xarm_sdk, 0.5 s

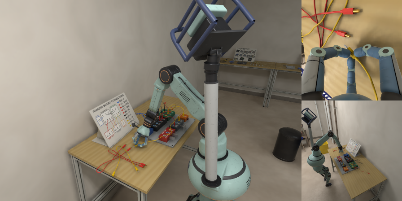R 469 33 844, 21 52 -83, -31 -77 -56, 10, tips 0 -12 131, 13 6 132, -12 6 132. Base. Camera -204 926 1661, 48 -78 -39, -85 -53 0
arm.set_servo_cartesian([469.3, 32.7, 844.3, -145.8, -0.1, -22.3])
arm.set_gripper_position(63)
arm.move_thumb(0.0, -11.8, 131.2)
arm.move_index(12.5, 6.5, 132.0)
arm.move_middle(-12.5, 6.0, 132.1)
base.move(0.0, 0.0, 0.0)

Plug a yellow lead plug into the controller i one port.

arm.set_servo_cartesian([469.1, 33.5, 885.0, -145.7, -0.1, -22.3])
arm.set_gripper_position(0)
arm.move_thumb(0.0, -9.8, 130.2)
arm.move_index(4.5, 4.4, 127.0)
arm.move_middle(-4.5, 4.0, 127.1)
